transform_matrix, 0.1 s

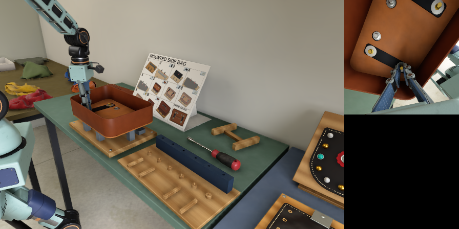R 299 230 101, 0 0 -100, -40 -92 0, 11. Base. Camera 276 -727 477, 36 84 -41, 92 -39 2
matrix: 0.918 -0.397 -0.002 0.299 -0.397 -0.918 0.001 0.230 -0.002 0.000 -1.000 0.101; gripper: 0.011
base: 0.000 0.000 0.000

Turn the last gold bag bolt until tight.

matrix: 0.916 -0.402 -0.002 0.299 -0.402 -0.916 0.000 0.230 -0.002 0.001 -1.000 0.101; gripper: 0.020
